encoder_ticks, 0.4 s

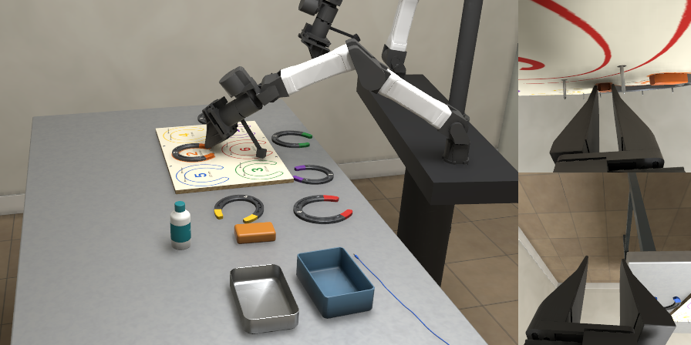R joints 1 -9 121 46 90 0, 339 -296 101, 37 1 -93, -1 100 0, 36. L joints 7 60 54 13 75 -11, 714 189 25, 73 -34 -59, 42 91 0, 15. Camera 748 1897 778, -9 -89 -44, -100 9 2
2057,1947,3425,2571,3070,2048,36,2122,2732,2665,2196,2902,1925,15

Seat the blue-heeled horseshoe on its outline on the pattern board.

2057,1947,3425,2571,3070,2048,36,2122,2732,2660,2193,2904,1923,33
